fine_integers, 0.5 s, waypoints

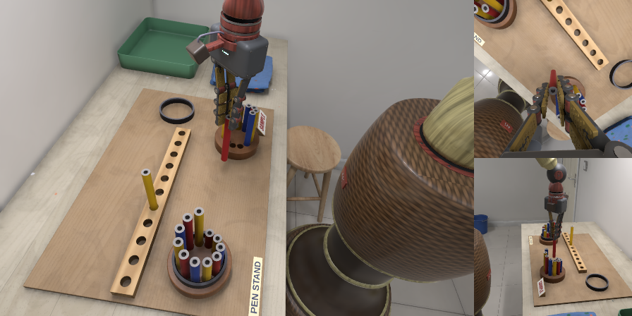R 511 77 176, 0 1 -100, 82 -57 0, 14. Camera 435 506 553, 7 -65 -75, -97 -23 10
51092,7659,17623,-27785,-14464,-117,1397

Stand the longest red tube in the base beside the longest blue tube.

48615,1536,17223,-28246,-13653,-10,948
